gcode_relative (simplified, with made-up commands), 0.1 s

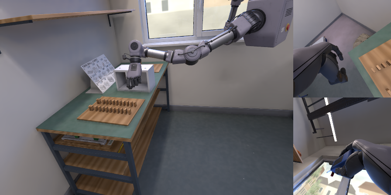R 488 -268 1568, 98 -7 17, -15 23 96, 36, tips 16 22 124, 23 73 126, 5 73 125, -13 73 122, -33 69 109. L 385 795 1037, 8 -11 -99, 55 -82 14, 14, tips 15 -26 108, 23 -66 109, 5 -44 74, -11 -40 66, -27 -37 59. Base. Camera -344 1271 1417, 70 -54 -47, -65 -75 -11

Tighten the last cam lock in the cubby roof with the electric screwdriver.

T1 G91 G1 X0.0 Y0.0 Z0.0 A0.0 B0.0 C0.0 S21.0
T2 G91 G1 X0.0 Y0.0 Z0.0 A0.0 B0.0 C0.0 S13.5
M100 (base) 3.6 9.8 3.7
